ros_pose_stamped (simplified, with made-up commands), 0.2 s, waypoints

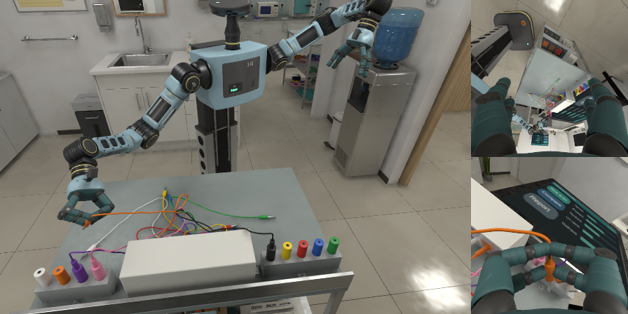R 415 -716 215, 84 -23 -49, 1 -90 43, 0, tips 19 -4 107, 19 5 107, -19 11 107, -19 -11 107. L 452 226 446, -1 -41 -91, 100 -3 0, 112, tips 19 66 131, 19 -66 131, -19 -66 131, -19 66 131. Base. Camera 991 -684 734, -66 49 -57, 60 80 -1
right_pose: {position: {x: 0.4148, y: -0.7159, z: 0.2154}, orientation: {x: 0.856, y: 0.108, z: 0.468, w: 0.192}}
right_gripper: {position: 0.0000}
right_thumb: {thumb_x: 0.0186, thumb_y: -0.0044, thumb_z: 0.1067}
right_index: {index_x: 0.0186, index_y: 0.0049, index_z: 0.1067}
right_middle: {middle_x: -0.0186, middle_y: 0.0109, middle_z: 0.1067}
right_ring: {ring_x: -0.0186, ring_y: -0.0109, ring_z: 0.1066}
left_pose: {position: {x: 0.4517, y: 0.2263, z: 0.4461}, orientation: {x: 0.702, y: 0.682, z: -0.149, w: 0.144}}
left_gripper: {position: 0.1117}
left_thumb: {thumb_x: 0.0186, thumb_y: 0.0661, thumb_z: 0.1310}
left_index: {index_x: 0.0186, index_y: -0.0661, index_z: 0.1310}
left_middle: {middle_x: -0.0186, middle_y: -0.0661, middle_z: 0.1310}
left_ring: {ring_x: -0.0186, ring_y: 0.0661, ring_z: 0.1310}
base: {forward: 0.0000, left: 0.0000, turn_left: 0.000}

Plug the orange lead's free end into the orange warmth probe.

right_pose: {position: {x: 0.4058, y: -0.7784, z: 0.2235}, orientation: {x: 0.791, y: -0.049, z: 0.574, w: 0.205}}
right_thumb: {thumb_x: 0.0186, thumb_y: 0.0096, thumb_z: 0.0926}
right_index: {index_x: 0.0186, index_y: -0.0157, index_z: 0.0830}
right_middle: {middle_x: -0.0186, middle_y: -0.0113, middle_z: 0.0836}
right_ring: {ring_x: -0.0186, ring_y: 0.0112, ring_z: 0.0836}
left_pose: {position: {x: 0.4520, y: 0.2264, z: 0.4460}, orientation: {x: 0.702, y: 0.682, z: -0.149, w: 0.144}}
